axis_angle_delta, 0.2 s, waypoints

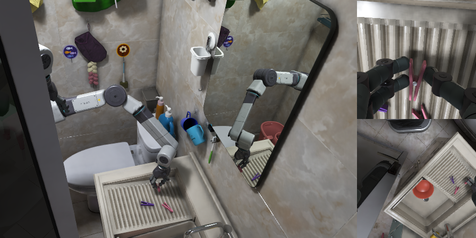R 335 63 652, 0 0 -100, 0 100 0, 126, tips 0 -75 146, 12 74 147, -12 74 147. L 601 433 38, -9 -4 -100, 70 71 -9, 13, tips 0 15 146, 12 -15 147, -12 -15 147. Camera 965 -462 1348, -25 72 -65, 90 42 12

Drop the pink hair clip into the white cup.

right position: 0.0 0.0 0.0; rotation: 0.80 -0.52 0.28 0.3
left position: -0.2 0.2 4.8; rotation: -0.40 0.57 0.72 0.5; gripper: 0.1; thumb: 0.0 -0.5 -0.2; index: 0.0 0.4 -0.1; middle: 0.0 0.3 -0.1
